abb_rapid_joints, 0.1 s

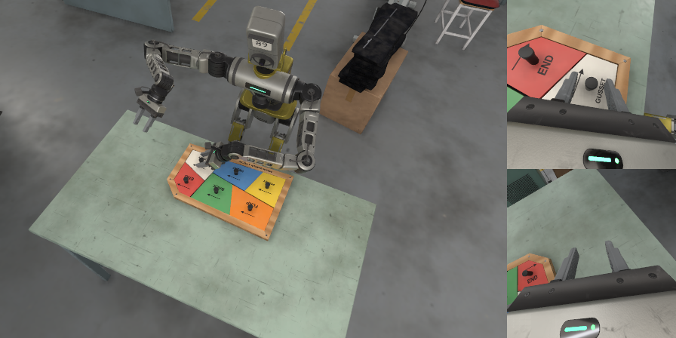R joints 95 81 -77 126 -120 82 62, 467 -374 168, 71 -23 -67, -31 -95 0, 50. L joints 68 18 -71 97 -101 57 -11, 444 -118 41, 10 -73 -67, -99 -13 -1, 50. Torso joints 287. Base. Camera 1137 324 1293, -51 -15 -85, -38 92 7
T_ROB_R: MoveAbsJ [95.4,81.2,-76.5,125.8,-120.5,81.7,61.7], vmax, fine, tool0;
T_ROB_R: g_MoveTo 49.6;
T_ROB_L: MoveAbsJ [68.1,18.3,-70.6,96.8,-101.4,56.8,-11.5], vmax, fine, tool0;
T_ROB_L: g_MoveTo 49.7;
Set_torso [287.0];
Set_base [0.0,0.0,0.0];

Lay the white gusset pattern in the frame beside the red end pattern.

T_ROB_L: MoveAbsJ [68.2,18.6,-70.4,97.2,-101.2,56.9,-11.4], vmax, fine, tool0;
